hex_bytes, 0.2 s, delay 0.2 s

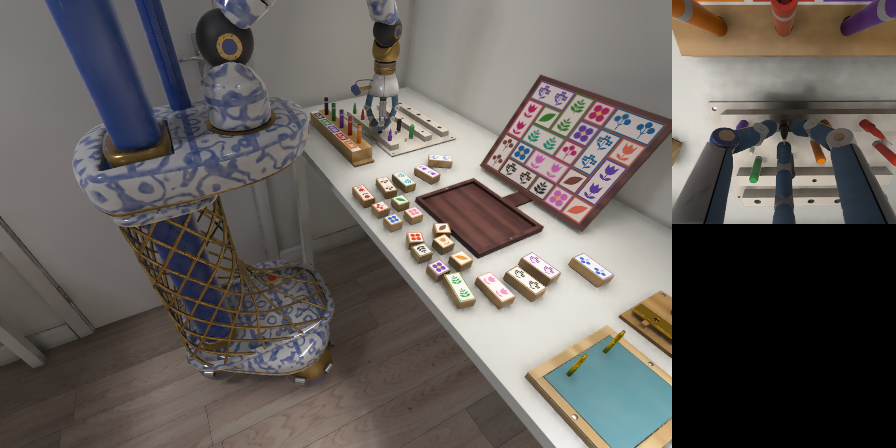R 128 457 991, 0 100 1, 8 -1 100, 21, tips 0 -18 147, 16 9 147, -16 9 147. Base. Camera 1312, -1 65 76, 100 2 0

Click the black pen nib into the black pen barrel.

800800800800800800E198008337FF7DC7E67FF81F7E9809800800800
